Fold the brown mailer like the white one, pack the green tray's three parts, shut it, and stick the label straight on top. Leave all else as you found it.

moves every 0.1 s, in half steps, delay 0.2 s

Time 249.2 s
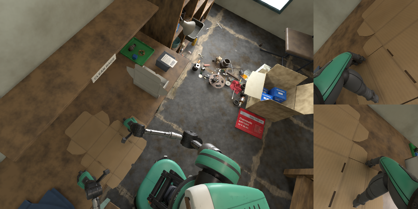C567 R490787320509599495436510576096t515488623i524605624m507607625r490540567l478539560e584759299 L437787242506599491581490443096t515512623i521394624m505394625r487393622l472396602e479741150

R510508479i501500500 Lm499505501
Rm500495501 L504506496
hold
R504506498
R502496498m500496501e496502476 L502494496e513510507
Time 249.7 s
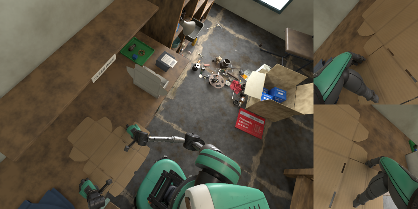C567 R495787310509599494437510577096t515488623i524605625m506606625r490540567l478539560e588761297 L440787233506599491581490442096t515512623i521394624m504393626r487393622l472396602e481737140

R502480498i500501500e490496455 L500480496m499505500e527514512
R502472498e490490445 L500470498m500502500e533512517
R502478498m500502500e490492447 L502478498m501497499e531514518
R502496500m500504499e493502456 L502494500m501496499e525520516
Re496506476 L500504500e513516509
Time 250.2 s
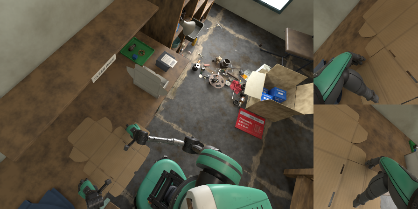C567 R495783310510599493437512577096t515488623i524606624m506602626r490540567l478539560e586760286 L440783232508599491581488442096t515512623i521394624m503398626r487393622l472396602e487740143

hold
R500498500m500501500
hold
Le506508506
L500498500e521528516
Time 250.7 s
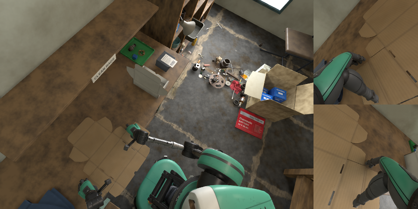C567 R495783310511599493437512577096t515488623i524606624m506606625r490540567l478539560e585761283 L441783232508599490581488442096t515512623i521394624m504394625r487393622l472396602e489742144

Le536544527
L500498500e545548537
L500498500498500502500e547546542
L500498500e548542546
L498500500e550540550
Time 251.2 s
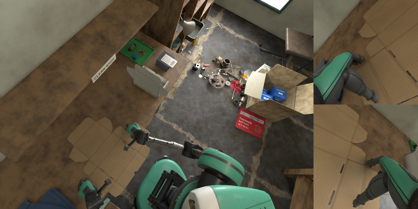C567 R495783310510599493437512577096t515488623i524606624m506606625r490540567l478539560e585761284 L441783232508599490580488442096t515512623i521394624m504394625r487393622l472396602e498752151

Le539528541
L500500498
hold
hold
hold
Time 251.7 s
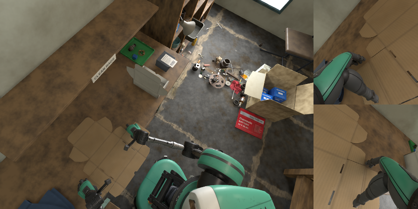C567 R495783310510599493437512577096t515488623i524606624m506606625r490540567l478539560e585761284 L441783232508599490580488442096t515512623i521394624m504394625r487393622l472396602e506758159

R497484512494498502500 L520486496502506502500
R494470527489498507500 L544474493506516504500
R493472533481496512500 L575480490510524505500
R492484531473494514500 L599492488513528507500
R493488533469494516500 L611500485513530507500
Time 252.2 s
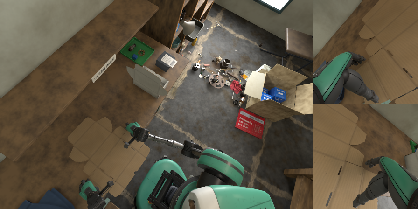C567 R494780313508599489437514576096t515488623i524606624m506606625r490540567l478539560e584760285 L445780231506599492577490437096t515512623i521394624m504394625r487393622l472396602e508759156

R493488533469494516500 L613500487513532507500
R491490533469494516500 L613500487513532507500
R491492533469494516500e496488524 L605500488511530507500
R491492535469494516500e501484536 L566500493506518504500
R491492535469494516500e494484531 L524500498
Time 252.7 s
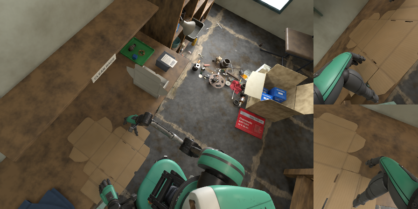C567 R492777320496593463430524567096t515488623i524606624m506606625r490540567l478539560e582758288 L472779228497600503558504418096t515512623i521394624m504394625r487393622l472396602e526758136

R489492533469494518500
R486494529469494518500
R486498523469496514500
R485498519469498512500
R485500515469502510500
